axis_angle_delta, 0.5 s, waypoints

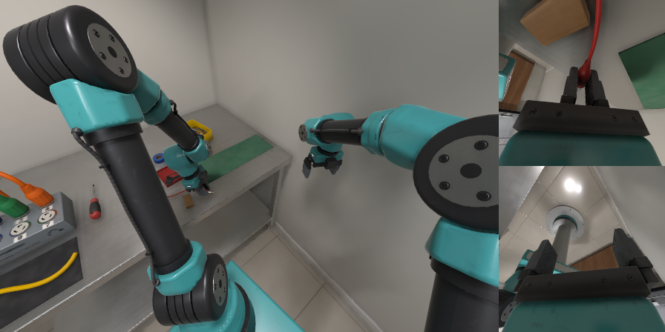R 551 158 150, 0 0 -100, 77 -64 0, 94. L 253 490 42, 15 -24 -96, 85 53 0, 17. Camera 31 53 650, 53 46 -72, 65 -76 0

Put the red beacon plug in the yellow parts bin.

right position: 0.0 0.0 0.0
left position: 0.1 3.5 12.1; rotation: -0.14 -0.16 -0.98 19.2; gripper: 0.0
